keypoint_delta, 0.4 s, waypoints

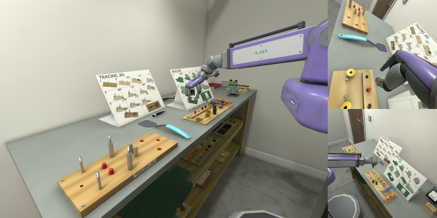R 162 243 877, -1 100 -1, -98 -1 -22, 7, tips 15 29 122, 15 66 123, 6 36 87, -9 31 79, -18 32 70. Base. Camera 358, 0 32 95, 100 1 0

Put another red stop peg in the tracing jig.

R529537523505500502496500502t500501500i500500500m500500500r500500499l500500501 B500500500
